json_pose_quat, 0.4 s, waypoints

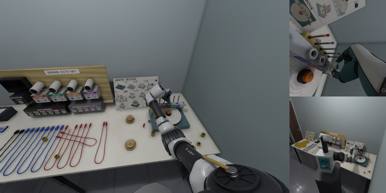R 558 -508 186, -30 -53 -79, 86 -50 1, 11, tips 15 30 124, 15 65 125, 6 45 63, -10 42 56, -22 42 51. Base. Camera 72 -44 738, 70 -35 -62, -45 -89 0
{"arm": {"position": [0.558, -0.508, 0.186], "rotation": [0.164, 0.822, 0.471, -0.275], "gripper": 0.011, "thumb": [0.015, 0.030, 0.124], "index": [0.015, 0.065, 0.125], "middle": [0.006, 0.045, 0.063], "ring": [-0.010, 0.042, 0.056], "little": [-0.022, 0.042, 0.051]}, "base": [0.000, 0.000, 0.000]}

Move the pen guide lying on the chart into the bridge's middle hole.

{"arm": {"position": [0.557, -0.507, 0.164], "gripper": 0.000, "thumb": [0.016, 0.040, 0.122], "index": [0.017, 0.055, 0.122], "ring": [-0.011, 0.042, 0.057], "little": [-0.022, 0.042, 0.050]}}
